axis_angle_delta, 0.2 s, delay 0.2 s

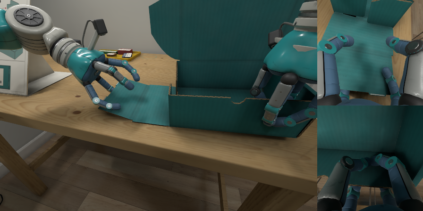R 371 -143 54, 0 1 -100, -72 -70 -1, 0, tips 0 -6 121, 8 0 122, 0 7 123, -7 0 123. L 439 137 45, 0 -82 -57, -60 -46 66, 71, tips 0 42 123, 42 0 123, 0 -43 123, -41 0 123. Base. Head 9 33. Camera 165 14 194, 83 13 -55, 16 -99 0

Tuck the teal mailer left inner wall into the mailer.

right position: -0.4 0.3 -2.3; rotation: 0.02 -0.99 0.14 3.5; thumb: 0.0 2.3 -1.8; index: -3.3 0.0 -3.1; middle: 0.2 -3.6 -3.6; ring: 3.5 0.0 -3.5
left position: 0.3 -0.3 0.0; rotation: -0.07 -0.80 -0.60 7.8; gripper: 5.6; thumb: 0.0 0.0 0.0; index: 0.0 0.0 0.0; middle: 0.0 0.8 0.0; ring: -0.4 0.0 0.1
base: 0.0 0.0 0.0
